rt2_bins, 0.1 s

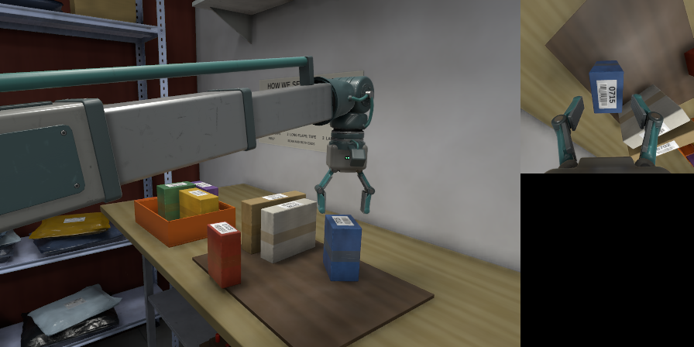R 838 89 998, 0 0 -100, -79 61 0, 76. Base. Camera 283 -345 1203, 60 77 -19, 79 -61 1

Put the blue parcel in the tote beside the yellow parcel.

0 128 128 122 128 128 128 52 128 128 128
